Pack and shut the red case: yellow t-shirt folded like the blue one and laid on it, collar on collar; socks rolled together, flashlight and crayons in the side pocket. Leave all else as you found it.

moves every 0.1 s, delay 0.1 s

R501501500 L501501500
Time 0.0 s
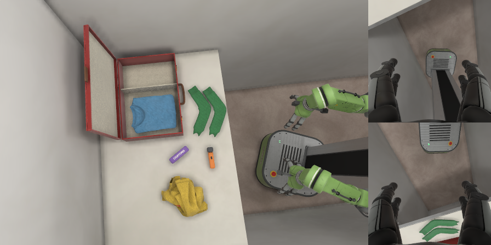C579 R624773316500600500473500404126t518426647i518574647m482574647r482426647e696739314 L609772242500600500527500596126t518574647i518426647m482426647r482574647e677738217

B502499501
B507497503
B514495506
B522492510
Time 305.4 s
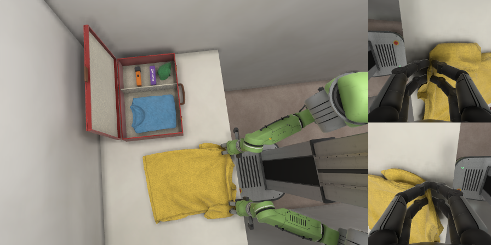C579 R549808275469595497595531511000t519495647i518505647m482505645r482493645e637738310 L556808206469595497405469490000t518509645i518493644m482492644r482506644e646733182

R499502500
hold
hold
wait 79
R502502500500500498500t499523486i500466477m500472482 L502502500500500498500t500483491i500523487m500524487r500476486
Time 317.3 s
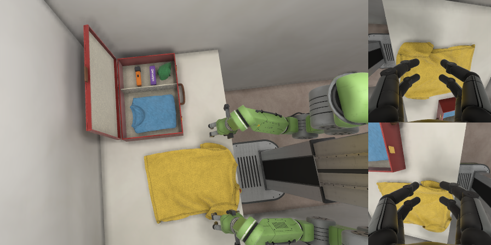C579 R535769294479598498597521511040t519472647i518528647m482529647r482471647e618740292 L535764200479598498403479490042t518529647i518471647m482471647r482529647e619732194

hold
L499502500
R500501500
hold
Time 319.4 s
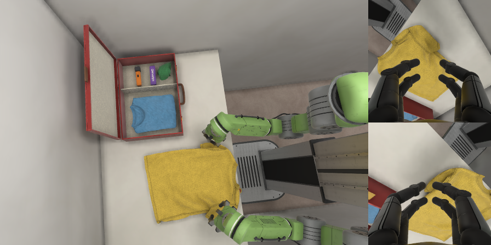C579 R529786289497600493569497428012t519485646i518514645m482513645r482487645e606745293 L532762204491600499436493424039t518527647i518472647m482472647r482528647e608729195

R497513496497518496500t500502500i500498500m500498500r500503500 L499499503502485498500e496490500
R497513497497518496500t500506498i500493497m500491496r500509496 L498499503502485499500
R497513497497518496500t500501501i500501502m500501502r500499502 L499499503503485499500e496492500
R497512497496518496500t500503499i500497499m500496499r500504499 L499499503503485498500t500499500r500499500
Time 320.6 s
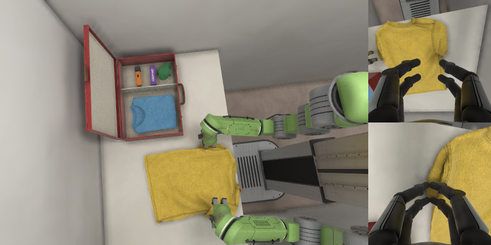C579 R525803285502598482519482403000t519494646i518506646m482507647r482494647e600748293 L529760208499600507497507400037t518526647i518474647m482473647r482527647e603722196

R500513498t500511494i500484491m500483491r500517491 L500500502502492499500
R500507499t500504498i500493497m500492497r500507497 L501500501501497499500
R501505500t500511495i500484492m500483492r500517492 L501501500
R501505500t500519490i500473484m500472484r500528483
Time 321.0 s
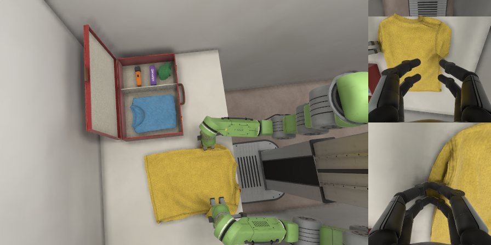C579 R524808284502598482519482403000t519494646i518505646m482506646r482495646e600748293 L529760209499600509511509401037t518526647i518474647m482474647r482527647e602722196

R501506500t500522487i500469480m500468479r500532479
R501505500
R501504500m500469480
hold
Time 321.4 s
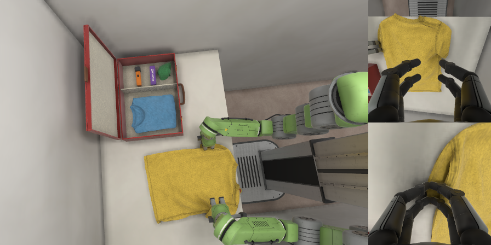C579 R524810284502598482519482403000t519495646i518505646m482505646r482496646e600748293 L529760209499600509511509401037t518526647i518474647m482474647r482527647e602723196

hold
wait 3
L501500500
hold
hold
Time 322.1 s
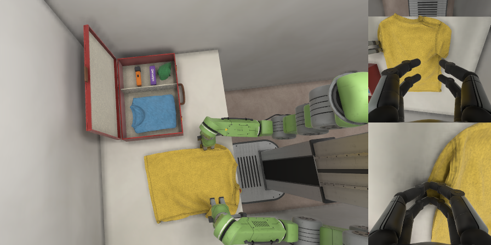C579 R524810284502598482519482403000t519495646i518505646m482505646r482496646e600748293 L529759209499600509510509401037t518526647i518474647m482474647r482527647e602722196

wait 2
R501502501
R501503504500503500500
R502502508500506500500t500520488
R503502511500508500500
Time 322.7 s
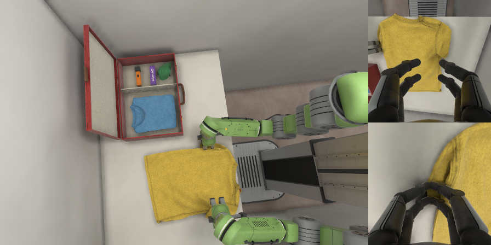C579 R524811285501598482517482403000t519496646i518505646m482506646r482496646e600748293 L529759209499600509510509401037t518526647i518474647m482474647r482527647e602722196

R503502511501508500500
R503502511501508500500
R504502511500508500500
R505502511500508500500
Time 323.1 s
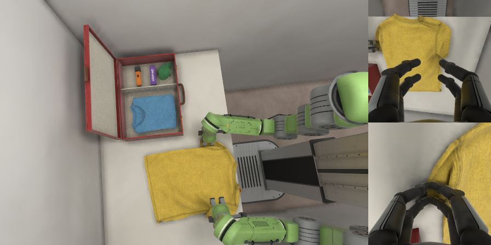C579 R525811289499598483506483402000t519495646i518505646m482506646r482496646e602748293 L529759209499600509510509401037t518526647i518474647m482474647r482527647e602722196

R505502511500508499500
R505502510500507499500
R505502510501507500500
R506502510501508500500
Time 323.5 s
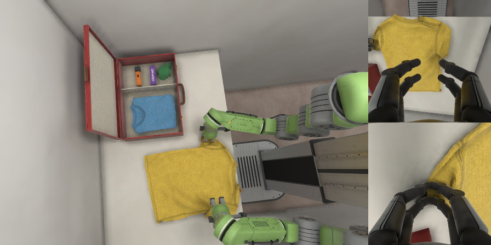C579 R527811293498598482495482402000t519495646i518505646m482506646r482496646e604748293 L529759209499600509510509401037t518526647i518474647m482474647r482527647e602722196

R507502511500508500500
R508502510500508500500
R508502510500508500500
R508502509500508499500
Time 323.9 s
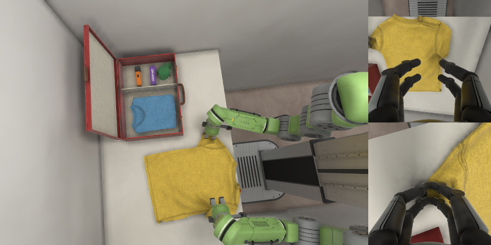C579 R529811298495598483485482403000t519495646i518505646m482506646r482496646e607748292 L529759209499600509510509401037t518526647i518474647m482474647r482527647e602722196

R508502509500507499500
R505502505501505500500
hold
hold
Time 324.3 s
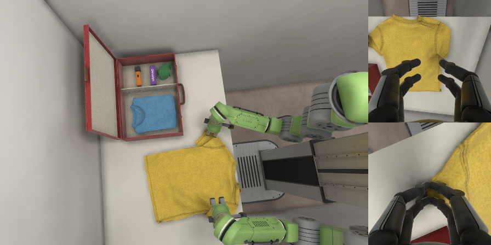C579 R531811300494598484476483404000t519495646i518505646m482506646r482496646e609748291 L529759209499600509510509401037t518526647i518474647m482474647r482527647e602722196

hold
hold
R501495501i500470481r500530480
R501488501t500515492i500477487m500476486r500523486
R501483500t500501498i500494496m500494496r500505496
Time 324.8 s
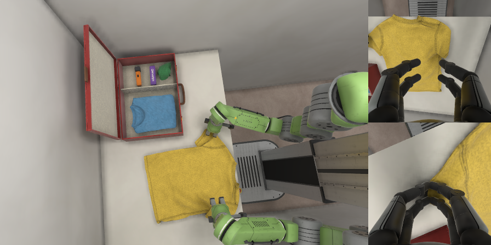C579 R531809301494599484476483404000t519495646i518505646m482506646r482496646e609748291 L529759209499600509510509401037t518526647i518474647m482474647r482527647e602722196

R501483499500499500500t500497501i500502500m500502500r500497500
R501483498501492501500t500491500i500509500m500509500r500491500
R500483497503485502500t500497501i500505501m500504501r500496501
R501484496504482502500t500493500i500508500m500507500r500492500
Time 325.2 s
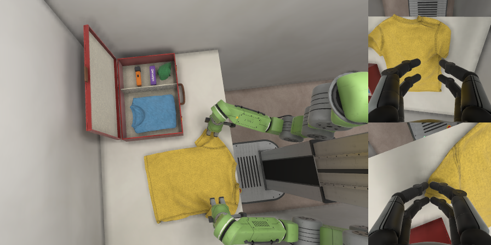C579 R531801300494599485484484403004t519489646i518509646m482510646r482491646e609747291 L529759209499600509510509401037t518526647i518474647m482474647r482527647e602722196

R501484495504481502500t500497500i500504500m500503500r500496500
R501484496503481502500t500495500i500505500m500505500r500494500
R500483496503481502500t500498500m500503500r500497500
R500483496503481502500t500497500i500504500m500504500r500496500
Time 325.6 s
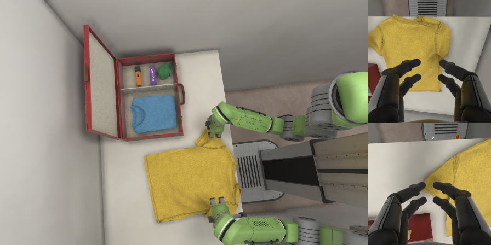C579 R531794299494599488511489401014t519484646i518515646m482515646r482485647e609746291 L529759209499600509510509401037t518526647i518474647m482474647r482527647e602722196

R501484495504482502500t500497500m500503500
R501484495504482502500i500503500m500503500r500497500e498500502
R501484496504481502500t500497500i500503500m500503500r500497500e497500501 Le501495500
R500484496503481502500
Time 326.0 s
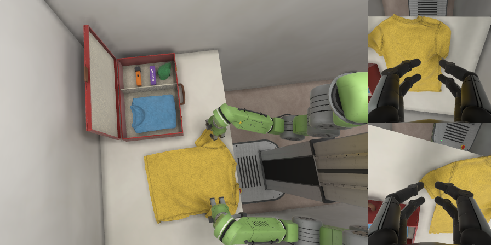C579 R531787297494600493537495407021t519481647i518519646m482518646r482481646e609746292 L529759209499600509510509401037t518526647i518474647m482474647r482527647e602722196

R500484496503481502500t500497500i500503500m500503500r500497500
R501484496503482502500
R501484496504482503500t500498500i500503500m500503500r500497500
R501484496504481503500r500498500
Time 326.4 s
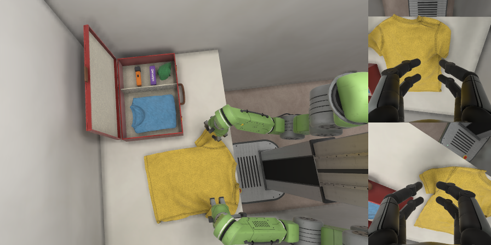C579 R531779296492600495561501421027t519478647i518522646m482521646r482478647e608745292 L529759209499600509511509401037t518526647i518474647m482474647r482527647e602721196

R501485496503482502500t500499500
R501491497502489501500
hold
R501501500
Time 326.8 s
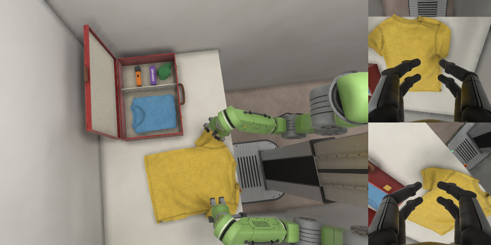C579 R531774294490599498576506435030t519477647i518523646m482523647r482477647e608742293 L529759209499600509510509401037t518526647i518474647m482474647r482527647e602721196

hold
B501500499
B508502492
B521504481
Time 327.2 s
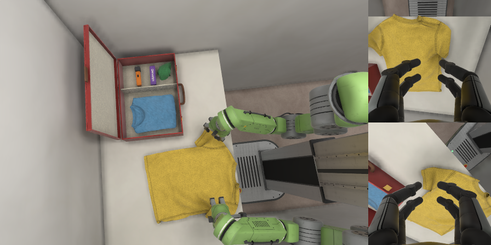C579 R531774295490599498575506435030t519477647i518523646m482523647r482477647e608742293 L529759209499600509510509401037t518526647i518474647m482474647r482527647e602721196

B534506469
B541507464
B539507465
B529506474
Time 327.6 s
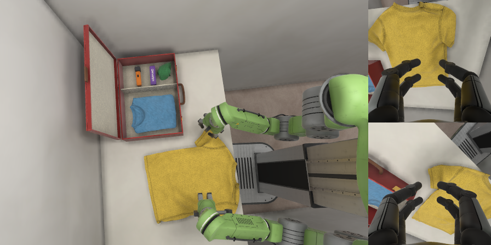C579 R522774299490599499569506428030t519477647i518523646m482523647r482477647e600742291 L512759214500600509501509400037t518526647i518474647m482474647r482527647e586722195

B514503487
hold
hold
hold
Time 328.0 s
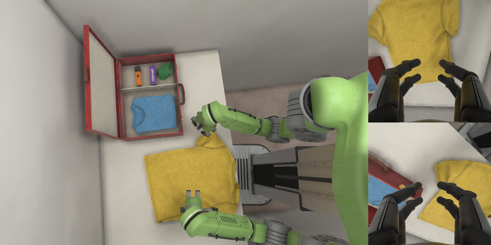C579 R518774301490600499567506426030t519477647i518523646m482523647r482477647e595742289 L505759216501600509498509400037t518526647i518474647m482474647r482527647e577721194

hold
hold
hold
hold
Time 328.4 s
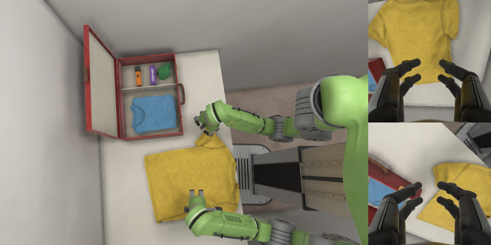C579 R519774301490599499567506426030t519477647i518523646m482523647r482477647e595742290 L506759217500600509498509400037t518526647i518474647m482474647r482527647e577722194

hold
hold
hold
R501503500 L501503500
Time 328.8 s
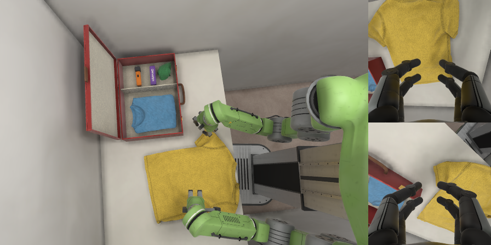C579 R518774301490599499567506426030t519477647i518523646m482523647r482477647e595742290 L506759217500600509498509400037t518526647i518474647m482474647r482527647e577721194

R499509500e498507500 L498509500e498506500
R498517499e499515500 L498517499e499514500
R499524499e500521500 L500524499e500520500
R501529500e501523500 L501528500e501524500
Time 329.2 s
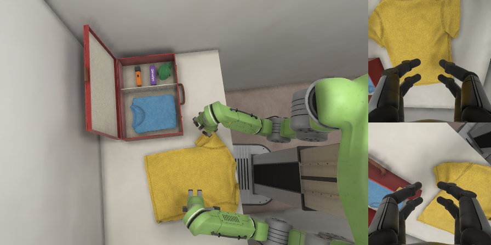C579 R518779301490599499567506426030t519477647i518523646m482523647r482477647e595746290 L506764216501600509498509400037t518526647i518474647m482474647r482527647e577725194

R502528500e501524500 L502528500e500524500
R502526500e500523500 L502526500e500523500
R501523500e499522500 L502523500e499521500
R501522500e499521500 L501522500e499520500
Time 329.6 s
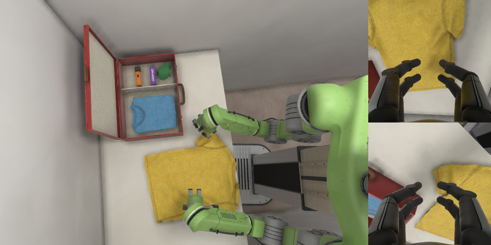C579 R518790301490599499567506426030t519477647i518523646m482523647r482477647e595756289 L506775216500600509498509400037t518526647i518474647m482474647r482527647e577735194

R500518500e498519500 L500518500e499517500
R501511499e498513500 L501511500e499510500
L501503500
hold
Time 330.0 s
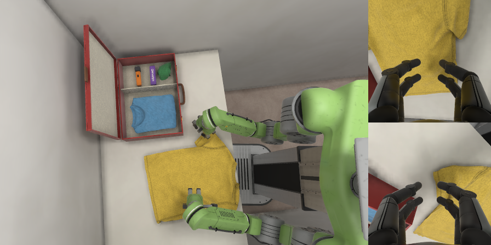C579 R518795301490599499567506426030t519477647i518523646m482523647r482477647e595764290 L506781217501600509498509400037t518526647i518474647m482474647r482527647e577743194

L501501500
hold
Lt500499500i500501500m500501500r500499500
R501503499500499499500 L492504507500499500500
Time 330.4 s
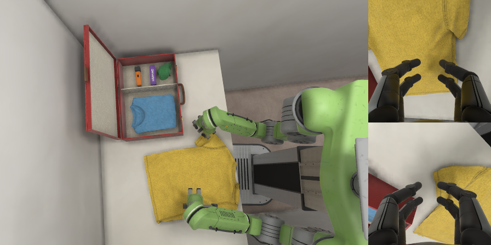C579 R518795301490599499567506426030t519477647i518523646m482523647r482477647e595764290 L506781217500600509498509400037t518526647i518474647m482474647r482527647e577743194

R502504497500498499500m500499500r500501500 L481506517499498501500t500498500i500502500m500502500
R503505495500498499500i500499500 L474508523499497502500t500499500r500499500
R503505495500497498500 L472508525499497502500t500499500r500499500
R503505495501497498500 L472508525499497502500t500499500m500501500r500498500
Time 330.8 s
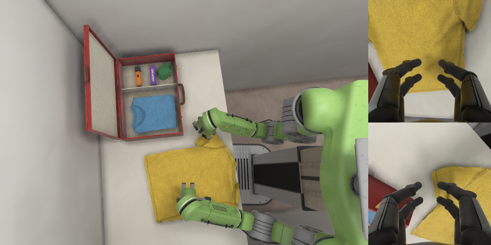C579 R519796299491600499569505427030t519477647i518523646m482522646r482478647e595764290 L498783223499600507501507400033t518525647i518475647m482475647r482525647e570744197

R503505495501497499500t500501500 L473508525499496502500i500501500m500501500r500499500
R503504495500498499500 L473508525499496502500t500499500m500501500r500498500
R504504495500497498500 L473508525499497502500t500499500i500502500m500501500r500499500
R503505495500497498500 L472508525500497502500i500501500r500499500
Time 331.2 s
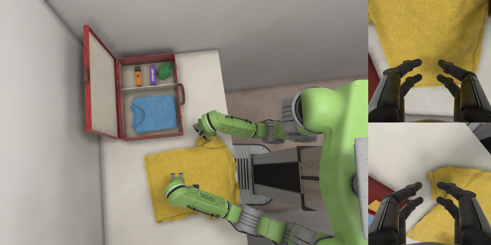C579 R520798297494600499572504430028t519478646i518522646m482522646r482478647e595764290 L486786234498600505506505400031t518524647i518476647m482476647r482524647e558745203

R503505495500497498500m500499500r500501500 L472508524500496502500t500498500i500502500m500501500r500499500
R503505495 L472508524499496503500t500497499i500504499m500504499r500496499
R503504495500498499500i500499500 L473508525499497503500t500499500i500501500m500501500r500499500
R504504495500497498500 L473509524499497503500m500501500r500499500
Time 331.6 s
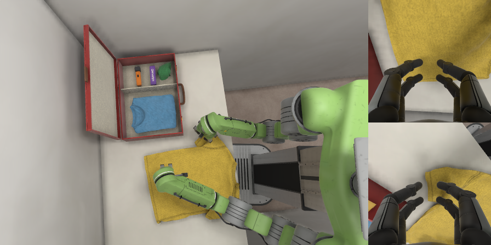C579 R521799296497600499574502433028t519478646i518522646m482522646r482478646e595763290 L474789244496600503511503401026t518521646i518479646m482478646r482522646e546743210

R504504495500497498500t500501500i500500501 L474510523500497502500
R503505495501497498500t500502499i500498499m500497499r500503499 L475512522500497501500
R503506495t500501500i500500501m500500501r500501500 L476514520t500499500i500501500m500501500
R502507496500498499500i500499500m500500501 L478517518500499500500r500499500
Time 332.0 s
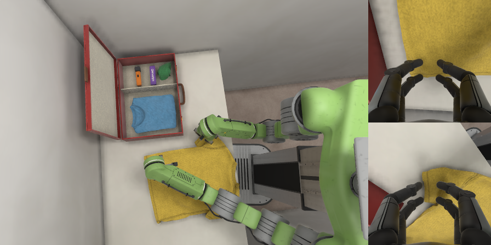C579 R522801294500600500577501436026t519479646i518521646m482520646r482480646e595763290 L462794254495600501515501401027t518522647i518479647m482478647r482522646e536738218

R502507498m500501501r500499501 L479518517
R502507499 L481518516500499500500
R501507499 L483517514500499500500
R501508499 L486515510
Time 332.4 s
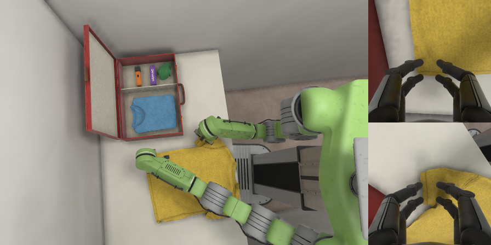C579 R522803293500600500578500437026t519479646i518521647m482521647r482479647e596764290 L454801261497600500516500401025t518521647i518480647m482479646r482521646e525730225

R501508499 L491512506
R501508499 L497510502
R501508499 L501508500
R501506499 L502506498501500500500
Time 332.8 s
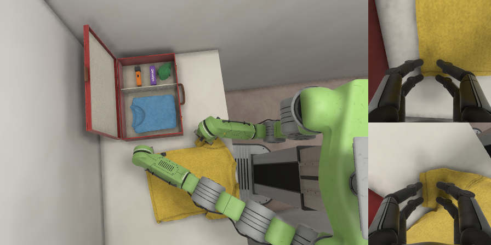C579 R522806293500600500578500437026t519479646i518521647m482521647r482479647e597765290 L451806264496600500516500401025t518521647i518480647m482479646r482521646e517717229

R501503499 L501502499
hold
hold
hold
hold
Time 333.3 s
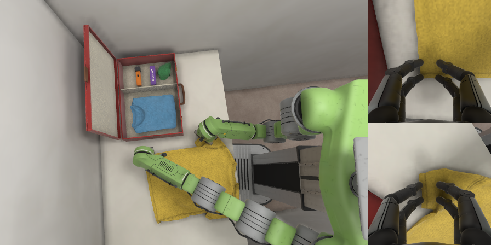C579 R522807293500600500578500437026t519479646i518521647m482521647r482479647e597765290 L451807264496600501516501401025t518521647i518480647m482479646r482521646e517717229

hold
R501500498
hold
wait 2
R502504499 L501504499500500501500e502507500
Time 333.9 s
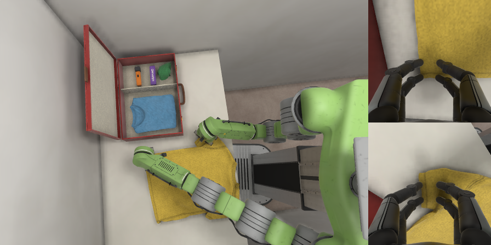C579 R522807293500600500578500437026t519479646i518521647m482521647r482479647e597765290 L451807264496600501516501401025t518521647i518480647m482479646r482521646e517717229

R502507498 L501507499499500502500e504511500
R503508498 L502509499499500502500e505511500
R502507498 L501507500499500502500e504505500
R502506499e501497500 L502506499e501498501
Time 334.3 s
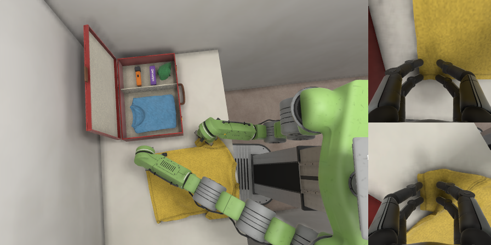C579 R523809293500600500578500437026t519479646i518521647m482521647r482479647e598766290 L451809264494600499516500401025t518521647i518480647m482479646r482521646e518720229

R501505499 L501504500500500501500e498492502
R501504499 L502504499i500499500e499497500
Rm500498499r500501499 Lt500498500i500501500m500502500r500498500e502505498
R501503499t500506498i500491497m500490497r500510497 L502504498t500493498i500510497m500510497r500490497
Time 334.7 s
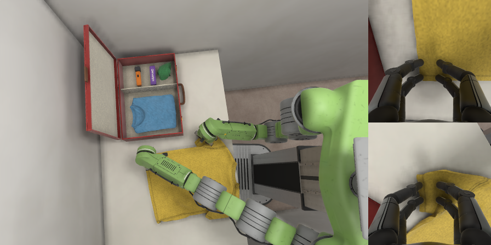C579 R523810292500600500578500437025t519479646i518521646m482521647r482479647e598765290 L451810264493600499516500401024t518520647i518480646m482479646r482521646e518720230

Rt500512496i500482494m500481493r500519493 L501505498t500485495i500521492m500521492r500479492e500497500
R502503498t500519492i500473488m500473487r500527487 Lt500479490i500530485m500530485r500470485e500497500
Rt500519492i500474487m500474487r500526487 L501503498t500482491i500525487m500525487r500475487
Ri500482491m500479489r500522489 Lt500487495i500518492m500518492r500483492
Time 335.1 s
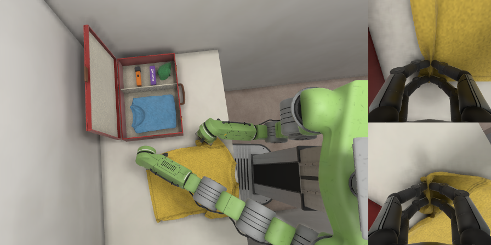C579 R523811292500600500578500437000t518490643i518506642m482508642r482491642e599765290 L451811263493600499516500401000t518510643i518494642m482494642r482506642e518720229

R502501499m500479490r500521490 Lr500483492
R502501498t500514493i500480490m500477488r500523488 L502502498t500485493i500520490m500519490r500481490
R502501498t500515493m500476488r500524488 L502503497t500484492i500522488m500520489r500479489
Ri500479489m500476487r500524487 L501503497t500483492m500521488
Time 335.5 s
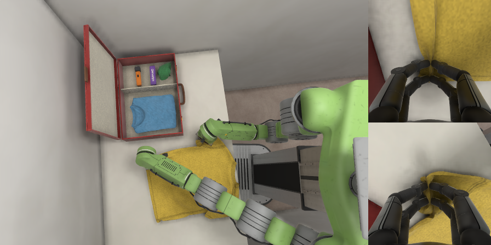C579 R524811292500600500578500437000t519491643i518506642m482508643r482491643e599765291 L451811263493600499516500401000t518509644i518494643m482494643r482506642e519722229

R501501498 L501503497i500523488r500479488
R502502498t500516492i500478488m500475486r500525486 L501503497r500478488
Lt500483491i500524487m500522487r500478487
L501504497m500522488
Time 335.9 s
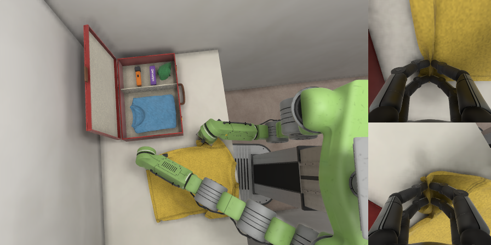C579 R524811292500600500578500437000t519491644i518506643m482508644r482491644e600765291 L451811263493600499516500401000t518509644i518493643m482495643r482506643e520724228

R502502498 L502504497t500482491
L502504496m500522487
Lr500477487
hold
